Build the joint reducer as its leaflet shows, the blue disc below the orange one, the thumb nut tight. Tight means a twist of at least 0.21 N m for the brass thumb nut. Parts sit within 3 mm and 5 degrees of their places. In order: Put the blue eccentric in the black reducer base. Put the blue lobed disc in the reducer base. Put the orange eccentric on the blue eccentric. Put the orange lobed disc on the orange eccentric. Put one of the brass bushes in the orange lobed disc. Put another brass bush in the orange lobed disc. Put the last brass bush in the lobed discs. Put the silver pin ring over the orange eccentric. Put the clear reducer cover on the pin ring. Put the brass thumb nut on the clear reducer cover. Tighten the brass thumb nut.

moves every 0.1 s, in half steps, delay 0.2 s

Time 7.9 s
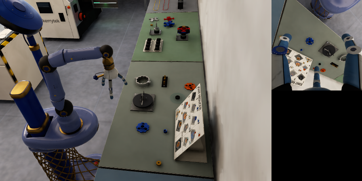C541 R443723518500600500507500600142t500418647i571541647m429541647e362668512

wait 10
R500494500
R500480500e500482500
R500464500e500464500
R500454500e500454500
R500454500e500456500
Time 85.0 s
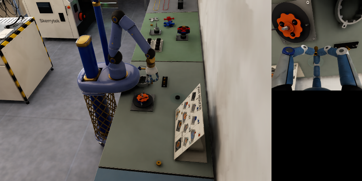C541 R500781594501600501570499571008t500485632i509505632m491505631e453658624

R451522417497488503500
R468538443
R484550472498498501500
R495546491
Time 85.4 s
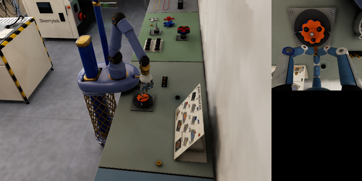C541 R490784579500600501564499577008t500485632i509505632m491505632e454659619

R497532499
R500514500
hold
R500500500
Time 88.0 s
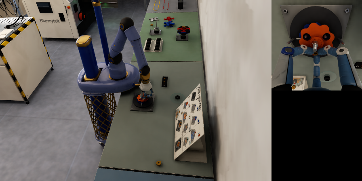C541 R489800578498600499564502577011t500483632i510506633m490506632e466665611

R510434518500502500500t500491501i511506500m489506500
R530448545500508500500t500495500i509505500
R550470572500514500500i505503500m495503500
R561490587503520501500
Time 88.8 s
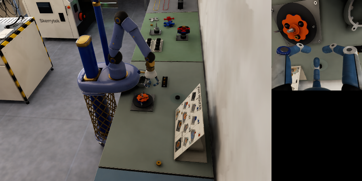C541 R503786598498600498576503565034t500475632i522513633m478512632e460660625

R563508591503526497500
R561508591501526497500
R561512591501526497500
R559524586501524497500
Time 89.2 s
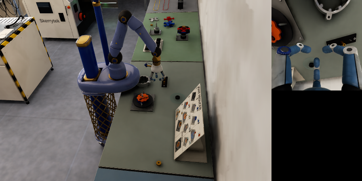C541 R516788617499600499587502550035t500475632i522513633m478513633e468662633

R554536579502518499500
R541548558502512499500
R526552538
R512544517
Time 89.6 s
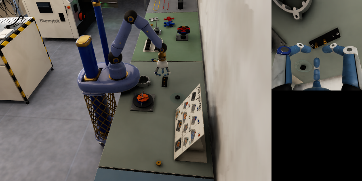C541 R528793634498600499593502536035t500475632i522513633m478513632e478668640

R504532507501500497500
R501516502
hold
hold
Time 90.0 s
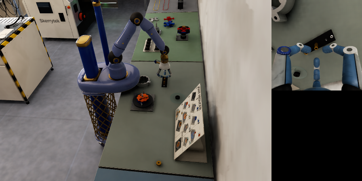C541 R530802638499600500594501534035t500475632i522513633m478513632e484672641

hold
hold
R501508497t500505500i496498500m504498500
R501516496
R501522496i496498500m504498500
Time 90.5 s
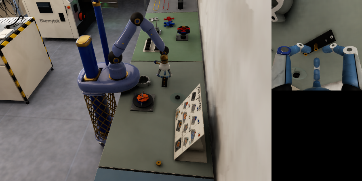C541 R530802638500600500594500534035t500475632i522513633m478513632e484672641

R501524497t500503500i496497500m504498500
R500520500t500503500i496497500m504497500
R500514500i496497500m504497500
R500508500t500503500i496498500m504497500
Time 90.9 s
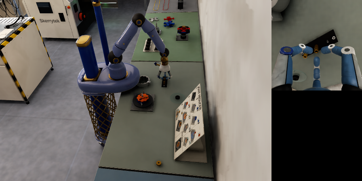C541 R530807637499600500594501534024t500480632i517510633m483510633e488675641

Rt500504500i495498500m504498500
Rt500504500i495498500m504498500
Rt500504500i496497500m505498500
Rt500504500i496497500m505498500
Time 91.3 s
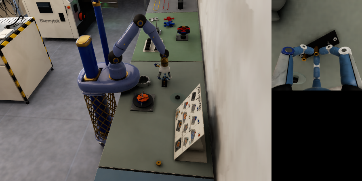C541 R530808637500600500594501535014t500484632i512507633m487507633e488675641

Rt500499500i499499499m501500499
Rt500501498i496498497m503498497
Rt500504497i494497495m505497495
Rt500506496i493496494m507496495
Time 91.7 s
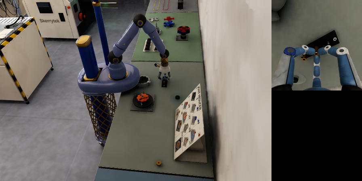C541 R530808637500600500594500534010t500486633i510506633m490506633e488675641

Rt500505497
hold
Ri494497496m506497496
R500496500
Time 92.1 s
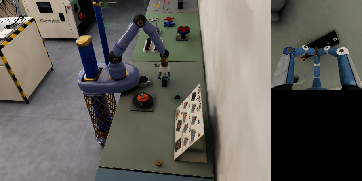C541 R530808637500600500594500535008t500487632i509505632m490505632e488675641

R500480500
R500462500
R500440500500498500500
R498422501500494500500
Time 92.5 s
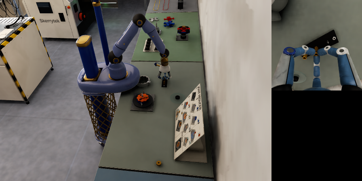C541 R530804637500600500594500534008t500487632i509506632m490506632e486673641

R489410506500484500500
R479408513500474500500
R464430525501472502500
R457458529501476502500
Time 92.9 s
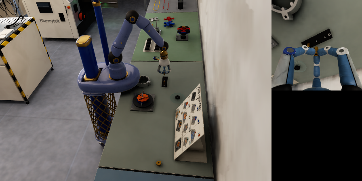C541 R529789638500600500591500542008t500487632i509506632m490506632e476667640

R462482526499486503500
R475494519499494503500
R487498511
hold
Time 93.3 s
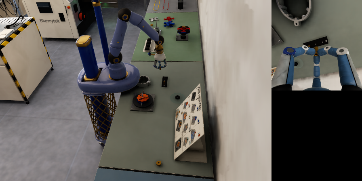C541 R521781644500600500584500554008t500487632i509506632m490506632e463661639

hold
hold
hold
B499497502
B497492504
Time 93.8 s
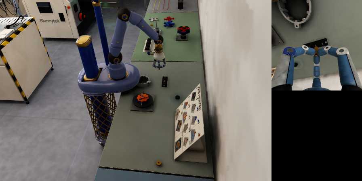C541 R520781644499600500584501555008t500487632i509506632m490506632e462661639

B495485507
B493479510
B490474513
B488469516
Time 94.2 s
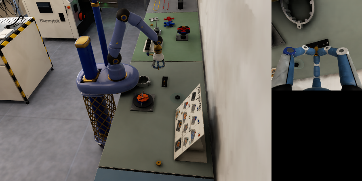C541 R517781641499600500583501556008t500487632i509506632m490506632e460661634

B487464518
B486459520
B485455522
B484453524
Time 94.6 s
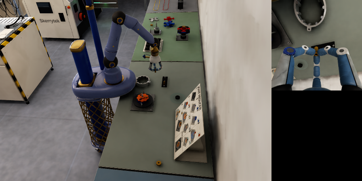C541 R509781632499600500580501560008t500487632i509506632m490506632e452661623

Ri495496496m505496496 B483450525
B482449525
B482448526
B482448526
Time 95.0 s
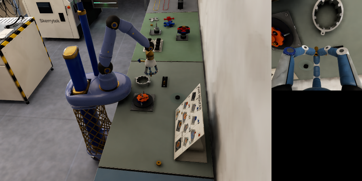C541 R499781619499600500575501566008t500487632i509505632m490505632e443661606

B483449525
B483450524
B484452524
B485456522
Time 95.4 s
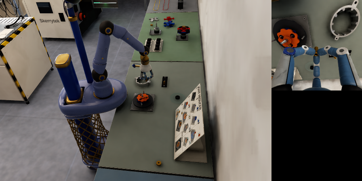C541 R490781605499600499570501571008t500487632i509505632m490505632e435661587

B486460520
B487465518
B489469515
B491474512
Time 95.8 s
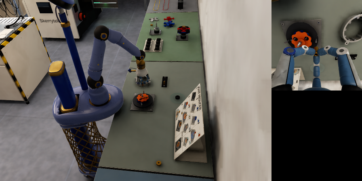C541 R483781593499600500566501575008t500487632i509505632m490505632e429661572

B493480510
B495487507
B497493504
hold
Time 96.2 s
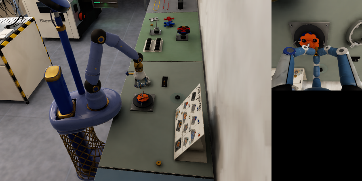C541 R480781586499600500563501577008t500487632i509505632m490505632e427661564

hold
hold
hold
R501514496
